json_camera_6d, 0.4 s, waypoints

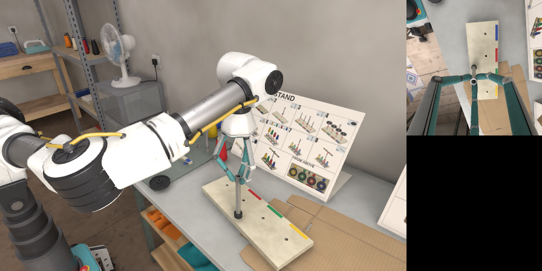R 95 115 704, 6 87 50, 100 -3 -8, 12, tips 0 -13 199, 10 5 199, -11 8 198. Base. Camera 630, -6 -86 -50
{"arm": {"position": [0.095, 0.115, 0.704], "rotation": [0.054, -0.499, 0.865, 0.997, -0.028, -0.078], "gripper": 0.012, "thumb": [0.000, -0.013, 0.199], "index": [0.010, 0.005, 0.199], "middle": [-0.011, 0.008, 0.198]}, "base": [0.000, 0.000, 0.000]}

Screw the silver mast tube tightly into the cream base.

{"arm": {"position": [0.095, 0.115, 0.704], "rotation": [0.855, -0.305, 0.419, 0.514, 0.397, -0.760], "gripper": 0.000, "thumb": [0.000, -0.005, 0.197], "index": [-0.002, 0.000, 0.194], "middle": [-0.001, -0.002, 0.194]}, "base": [0.000, 0.000, 0.000]}
